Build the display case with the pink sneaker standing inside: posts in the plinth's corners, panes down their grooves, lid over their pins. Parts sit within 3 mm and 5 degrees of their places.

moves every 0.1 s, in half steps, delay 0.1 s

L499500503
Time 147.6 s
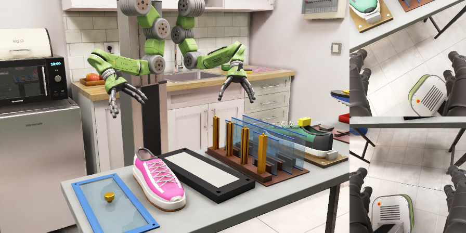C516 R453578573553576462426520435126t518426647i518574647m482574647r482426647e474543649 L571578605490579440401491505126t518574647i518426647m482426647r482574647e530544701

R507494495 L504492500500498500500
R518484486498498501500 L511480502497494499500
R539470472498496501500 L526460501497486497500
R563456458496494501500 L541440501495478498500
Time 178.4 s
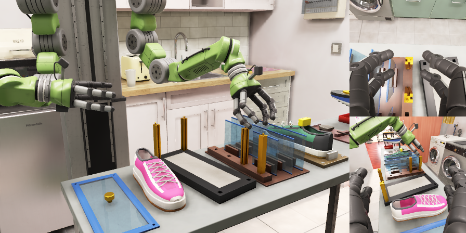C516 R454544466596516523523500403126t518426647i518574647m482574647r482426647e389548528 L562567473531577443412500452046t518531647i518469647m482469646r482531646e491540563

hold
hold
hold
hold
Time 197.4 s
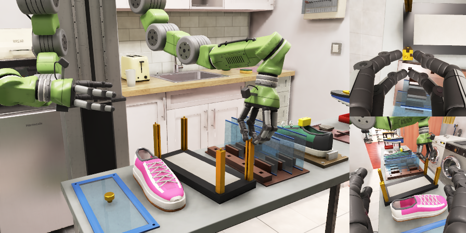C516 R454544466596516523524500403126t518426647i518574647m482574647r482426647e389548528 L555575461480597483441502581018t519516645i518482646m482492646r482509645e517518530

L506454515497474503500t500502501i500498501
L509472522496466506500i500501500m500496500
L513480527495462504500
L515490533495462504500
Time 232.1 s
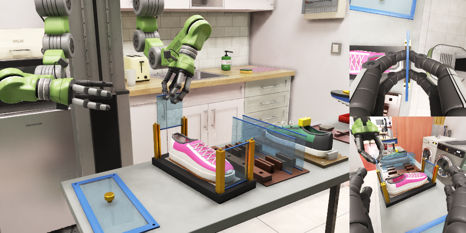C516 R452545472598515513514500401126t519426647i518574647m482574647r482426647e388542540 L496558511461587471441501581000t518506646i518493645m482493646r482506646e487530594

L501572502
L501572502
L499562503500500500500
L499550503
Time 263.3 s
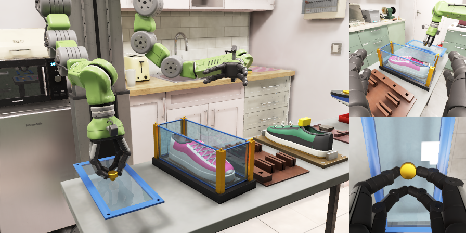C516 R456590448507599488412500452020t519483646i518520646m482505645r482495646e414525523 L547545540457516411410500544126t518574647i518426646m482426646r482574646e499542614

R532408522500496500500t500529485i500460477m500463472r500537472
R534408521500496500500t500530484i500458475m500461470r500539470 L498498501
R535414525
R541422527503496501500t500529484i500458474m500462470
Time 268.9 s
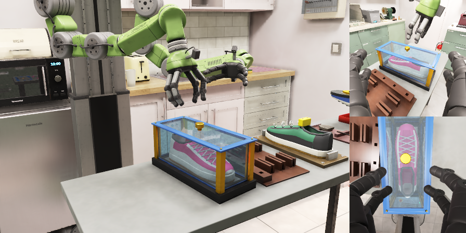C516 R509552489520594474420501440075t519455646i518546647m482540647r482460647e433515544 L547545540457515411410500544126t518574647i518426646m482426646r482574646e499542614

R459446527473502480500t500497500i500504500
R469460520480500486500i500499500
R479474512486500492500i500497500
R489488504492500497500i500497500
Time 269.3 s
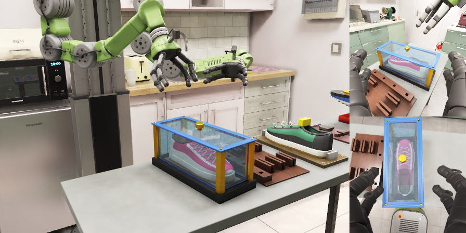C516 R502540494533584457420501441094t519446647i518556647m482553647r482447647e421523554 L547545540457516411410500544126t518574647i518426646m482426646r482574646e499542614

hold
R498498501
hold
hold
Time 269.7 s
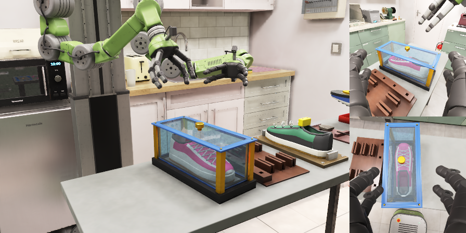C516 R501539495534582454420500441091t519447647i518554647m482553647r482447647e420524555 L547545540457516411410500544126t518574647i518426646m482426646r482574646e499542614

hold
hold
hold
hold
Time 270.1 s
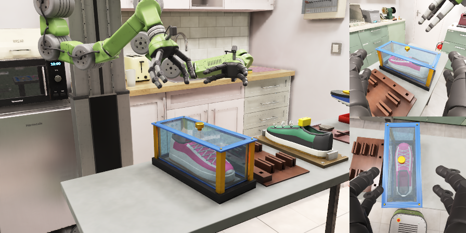C516 R501538495534582454420500441091t519447647i518554647m482553647r482447647e420524555 L547545540457516411410500544126t518574647i518426646m482426646r482574646e499542614

hold
hold
hold
hold
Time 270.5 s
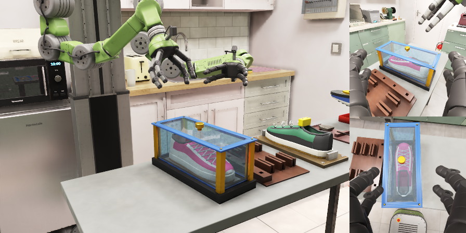C516 R501538495534582454420500441091t519447647i518554647m482553647r482447647e420524555 L547545540457516411410500544126t518574647i518426646m482426646r482574646e499542614

done
